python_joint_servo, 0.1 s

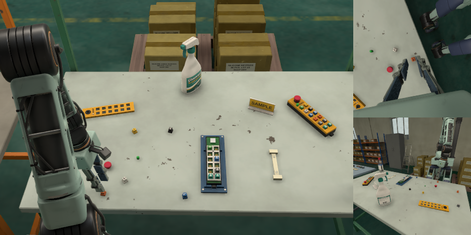R joints -15 25 1 135 -21 24 -46, 345 47 71, -2 -15 -99, -99 15 0, 29. Torso joints 321. Base. Camera -329 -241 1085, 68 5 -73, 4 -100 -3
arm.servo_j([-0.255, 0.441, 0.019, 2.364, -0.372, 0.422, -0.802])
arm.gripper.move(0.029)
torso.move(0.321)
base.move(0.000, 0.000, 0.000)

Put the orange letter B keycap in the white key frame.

arm.servo_j([-0.286, 0.500, 0.003, 2.359, -0.399, 0.369, -0.776])
